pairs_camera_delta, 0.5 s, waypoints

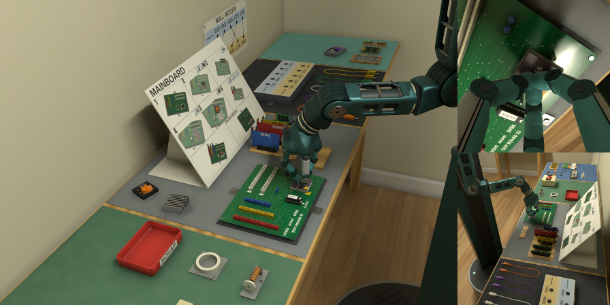R 184 67 1148, 7 84 54, 91 17 -37, 0, tips 0 -5 152, 5 3 151, -5 3 152. Base. Camera 723, -7 -84 -54

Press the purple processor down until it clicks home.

position x=-2 y=-29 z=-1 rotation rx=+1.0 ry=+12.5 rz=+7.7 grip=+22 thumb thumb_x=+0 thumb_y=-18 thumb_z=+0 index index_x=+15 index_y=+9 index_z=+0 middle middle_x=-15 middle_y=+9 middle_z=+1
